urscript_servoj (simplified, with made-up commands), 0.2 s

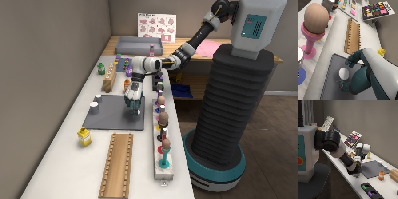R joints 29 25 78 35 -72 -20, 575 -381 68, 0 0 -100, 97 25 0, 47, tips 15 16 125, 24 78 125, 6 78 125, -10 40 66, -22 39 60. Torso joints 375. Base. Camera 1169 5 620, -72 -39 -57, -49 87 3
servoj([0.5089, 0.4342, 1.3656, 0.6157, -1.2626, -0.3486])
rq_move(130)
set_thumb([0.015, 0.016, 0.125])
set_index([0.024, 0.078, 0.125])
set_middle([0.006, 0.078, 0.125])
set_ring([-0.010, 0.040, 0.066])
set_little([-0.022, 0.039, 0.060])
set_torso([0.375])
set_base([0.000, 0.000, 0.0000])

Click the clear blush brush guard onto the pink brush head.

servoj([0.5008, 0.4211, 1.3206, 0.6114, -1.2152, -0.3749])
rq_move(128)
set_thumb([0.015, 0.015, 0.125])
set_index([0.023, 0.078, 0.126])
set_little([-0.021, 0.039, 0.060])
set_base([0.000, 0.000, -0.0001])
